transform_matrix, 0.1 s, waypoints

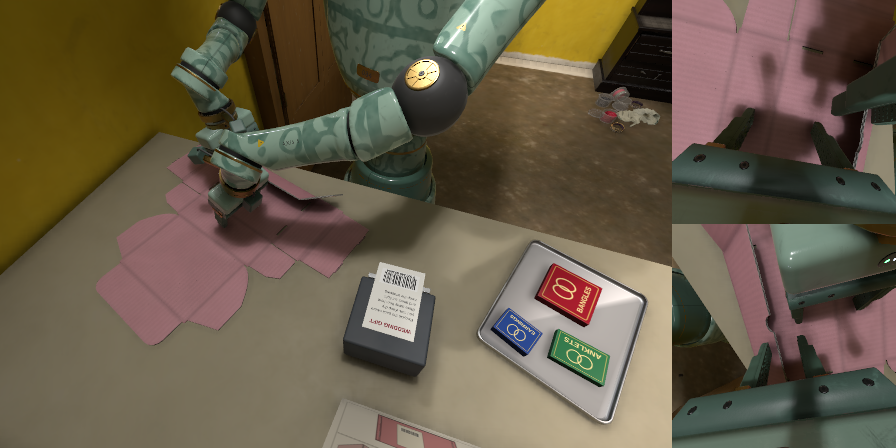R 432 -105 52, -2 20 -98, 100 9 0, 37. L 501 -62 18, 4 -41 -91, -100 -10 0, 79. Base. Camera 664 401 546, -42 -42 -81, -68 73 -3
right matrix: -0.090 0.996 -0.021 0.432 0.975 0.092 0.203 -0.105 0.204 -0.002 -0.979 0.052; gripper: 0.037
left matrix: 0.086 -0.995 0.040 0.501 -0.909 -0.095 -0.406 -0.062 0.408 -0.001 -0.913 0.018; gripper: 0.079
base: 0.000 0.000 0.000

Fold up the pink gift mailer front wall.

right matrix: -0.089 0.996 -0.011 0.403 0.973 0.089 0.211 -0.108 0.211 0.009 -0.977 0.061
left matrix: 0.077 -0.996 0.048 0.498 -0.912 -0.090 -0.400 -0.063 0.402 -0.013 -0.915 0.010; gripper: 0.080
